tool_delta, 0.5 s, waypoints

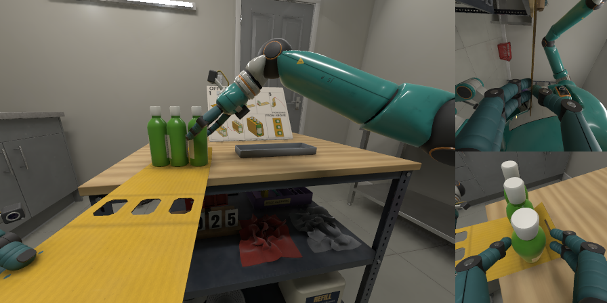R -74 54 390, -73 67 16, 21 0 98, 62, tips 0 -40 145, 12 39 147, -12 39 147. L -197 140 110, 100 1 -6, 1 -100 -1, 0, tips 0 8 145, 12 -6 146, -12 -6 146. Base. Head -2 15. Camera 921, 0 26 97, 100 0 0

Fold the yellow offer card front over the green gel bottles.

R470543474500503491501t500500500i500500500m500501500 L500500500t500486493i500512495m500512495 B500500500 E499500
